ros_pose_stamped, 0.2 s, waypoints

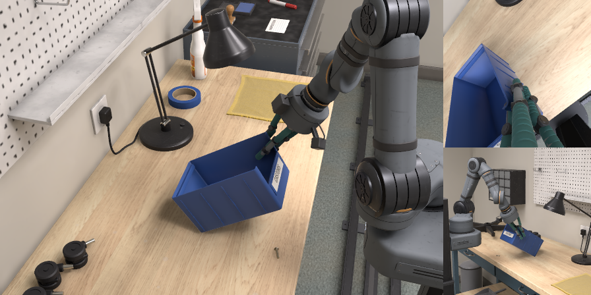R 417 -96 167, 53 -2 -85, -4 -100 0, 14. Camera 243 863 935, 22 -76 -61, -96 -28 0
pose: {position: {x: 0.4173, y: -0.0959, z: 0.1668}, orientation: {x: 0.961, y: -0.022, z: 0.275, w: 0.004}}
gripper: {position: 0.0136}

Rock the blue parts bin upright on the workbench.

pose: {position: {x: 0.3750, y: -0.1628, z: 0.1192}, orientation: {x: 0.966, y: -0.016, z: 0.258, w: 0.004}}
gripper: {position: 0.0000}
